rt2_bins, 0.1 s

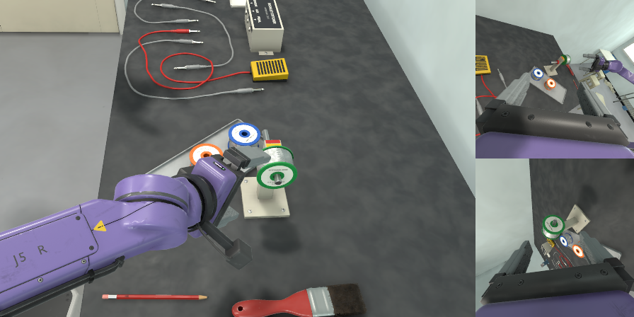R 654 -57 201, 48 68 -55, -37 -40 -84, 94. L 460 353 328, 70 -57 -43, -42 -82 40, 94. Camera 637 -466 705, 1 67 -74, 100 5 6

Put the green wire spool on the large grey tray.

0 132 133 124 134 138 119 0 128 128 128 128 128 128 0
